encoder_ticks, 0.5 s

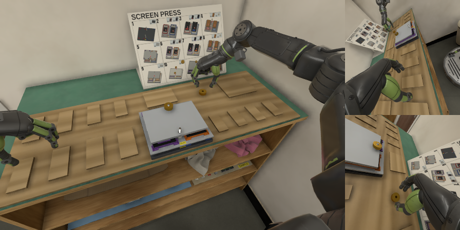R joints 94 50 -98 58 126 -67 -59, 591 -332 60, -1 0 -100, 50 86 0, 40, tips 15 19 124, 24 74 125, 6 75 125, -10 40 66, -21 39 60. L joints 93 69 -85 112 111 -64 -29, 419 221 106, 0 0 -100, -35 93 0, 70, tips 15 -5 125, 24 -89 125, 6 -90 125, -10 -40 66, -22 -39 59. Torso joints 295. Base. Head -19 46. Camera 98 -26 465, 66 -23 -72, -32 -95 0
3121,2617,935,2708,3483,1290,1374,40,15,19,124,24,74,125,6,75,125,-10,40,66,-21,39,60,3111,2836,1085,3325,3315,1314,1722,70,15,-5,125,24,-89,125,6,-90,125,-10,-40,66,-22,-39,59,295,0,0,2048,1833,2570

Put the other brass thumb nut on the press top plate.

3120,2616,904,2710,3505,1317,1358,40,15,19,124,24,74,125,6,75,125,-10,40,67,-21,39,60,3112,2836,1086,3325,3316,1313,1723,70,15,-5,124,24,-89,125,7,-90,125,-10,-40,65,-21,-39,59,294,0,0,2048,1833,2570
